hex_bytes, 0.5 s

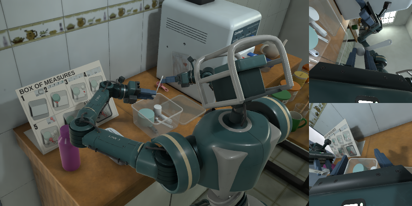R 103 742 1206, -92 33 22, 34 37 86, 80. L 37 734 1058, 95 21 21, 27 -91 -31, 25. Base. Camera 956, 4 59 80, 100 -6 0

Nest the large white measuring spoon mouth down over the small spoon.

73FCD696A42458188E46C83A6F6877A6A565A95DBF800800800
